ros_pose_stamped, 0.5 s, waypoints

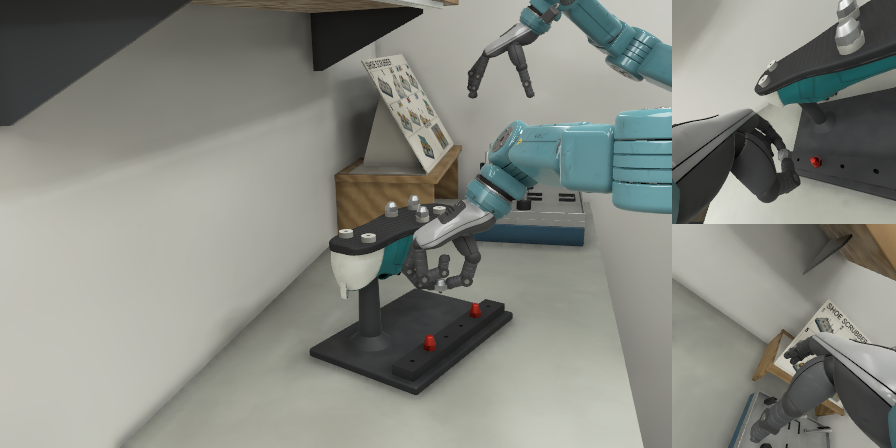R 532 -196 353, 0 0 -100, 100 0 0, 96, tips 15 -12 123, 21 106 124, 4 106 125. L 475 338 123, 1 0 -100, -85 -52 0, 6, tips 18 -32 106, 18 -61 107, 7 -44 66. Base. Camera 197 1125 470, 47 -84 -28, -88 -48 -5
right_pose: {position: {x: 0.5322, y: -0.1955, z: 0.3533}, orientation: {x: -0.707, y: -0.707, z: 0.000, w: 0.000}}
right_gripper: {position: 0.0960}
right_thumb: {thumb_x: 0.0150, thumb_y: -0.0120, thumb_z: 0.1231}
right_index: {index_x: 0.0212, index_y: 0.1056, index_z: 0.1243}
right_middle: {middle_x: 0.0040, middle_y: 0.1063, middle_z: 0.1253}
left_pose: {position: {x: 0.4748, y: 0.3384, z: 0.1230}, orientation: {x: -0.873, y: 0.488, z: -0.004, w: 0.000}}
left_gripper: {position: 0.0056}
left_thumb: {thumb_x: 0.0179, thumb_y: -0.0320, thumb_z: 0.1060}
left_index: {index_x: 0.0183, index_y: -0.0609, index_z: 0.1075}
left_middle: {middle_x: 0.0066, middle_y: -0.0442, middle_z: 0.0662}
base: {forward: 0.0000, left: 0.0000, turn_left: 0.000}

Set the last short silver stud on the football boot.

right_pose: {position: {x: 0.5324, y: -0.1956, z: 0.3533}, orientation: {x: -0.707, y: -0.707, z: 0.000, w: 0.001}}
left_pose: {position: {x: 0.4618, y: 0.2678, z: 0.2161}, orientation: {x: -0.930, y: 0.368, z: 0.001, w: -0.001}}
left_gripper: {position: 0.0000}
left_thumb: {thumb_x: 0.0179, thumb_y: -0.0371, thumb_z: 0.1042}
left_index: {index_x: 0.0190, index_y: -0.0538, index_z: 0.1046}
left_middle: {middle_x: 0.0066, middle_y: -0.0446, middle_z: 0.0624}
base: {forward: 0.0001, left: 0.0000, turn_left: 0.000}
